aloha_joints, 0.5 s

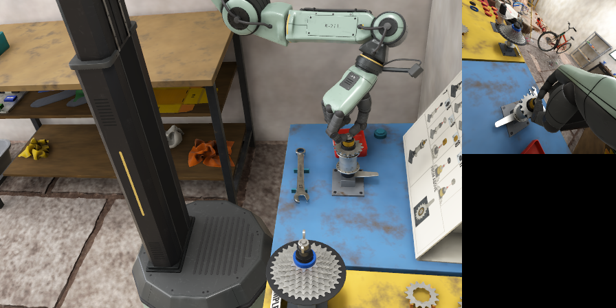R joints 16 30 61 -34 -114 119, 538 -258 965, -4 -3 -100, -80 -60 5, 3, tips 22 39 129, 24 69 132, 8 54 76, -13 52 68. Torso joints 839. Base. Camera 490 -1179 1679, -20 76 -62, 98 14 -14
[0.284, 0.520, 1.072, -0.593, -1.981, 2.082, 0.03, 0.022, 0.039, 0.129, 0.024, 0.069, 0.132, 0.008, 0.054, 0.076, -0.013, 0.052, 0.068, 0.839, 0.000, 0.000, 0.000]

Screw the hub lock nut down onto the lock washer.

[0.279, 0.500, 1.105, -0.611, -1.965, 2.030, 0.04, 0.022, 0.038, 0.129, 0.024, 0.070, 0.132, 0.008, 0.054, 0.076, -0.013, 0.052, 0.068, 0.839, 0.000, 0.000, 0.000]
